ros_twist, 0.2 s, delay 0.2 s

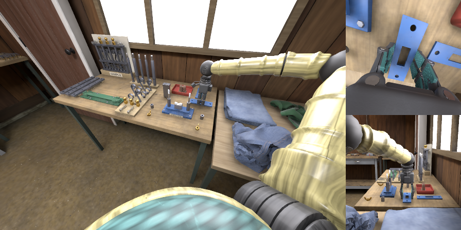R 684 -469 29, 0 0 -100, 76 -65 0, 50. Base. Head -21 42. Camera 129 -32 512, 69 -27 -67, -37 -93 0

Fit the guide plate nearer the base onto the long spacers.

twist: {linear: {x: 0.000, y: 0.019, z: 0.233}, angular: {x: 0.00, y: 0.00, z: 0.00}}
gripper: {position: 0.036}
cmd_vel: {linear: {x: 0.000, y: 0.000}, angular: {z: 0.00}}
head: {pan: 0.00, tilt: 0.00}
